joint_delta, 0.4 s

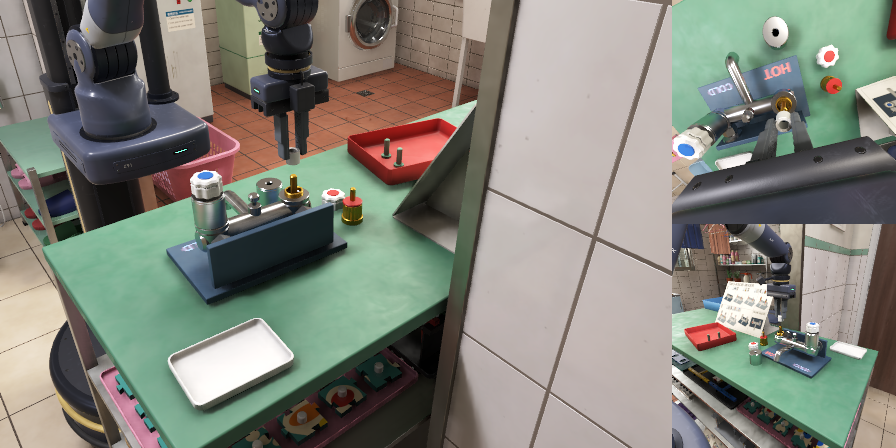R joints -11 44 62 0 75 14, 597 104 174, 0 0 -100, 5 100 0, 22. Torso joints 525. Base. Camera 1280 -358 552, -66 53 -54, 63 78 1

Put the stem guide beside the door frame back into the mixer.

R500516518500466500479 B500500500
